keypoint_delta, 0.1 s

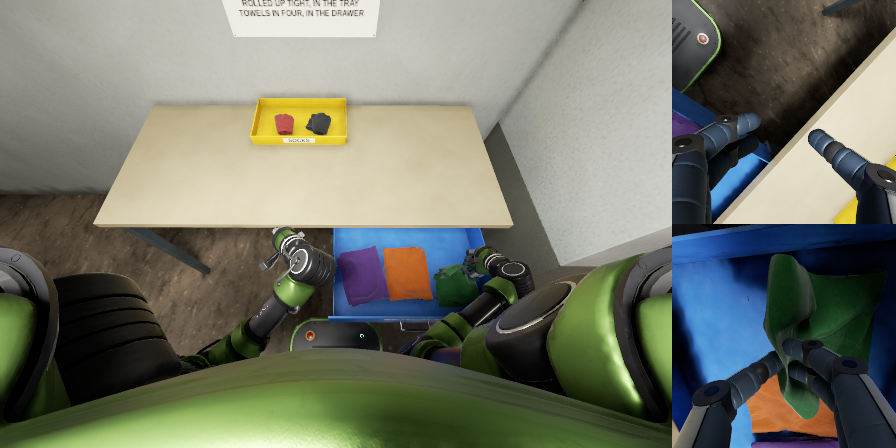R 469 847 261, -1 99 14, 2 15 -99, 0, tips 0 -8 145, 12 7 148, -12 9 147. L -141 662 255, -22 94 26, -60 -34 72, 43, tips 0 31 145, 12 -29 147, -12 -30 147. Base. Head 0 63. Camera 1644, 0 89 45, 100 0 0

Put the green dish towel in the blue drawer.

R499517518502501500502501500t500524486i500480490m500480490 L500500500497498503502501497t500501500i500500500m500499500 B500500500 E500500
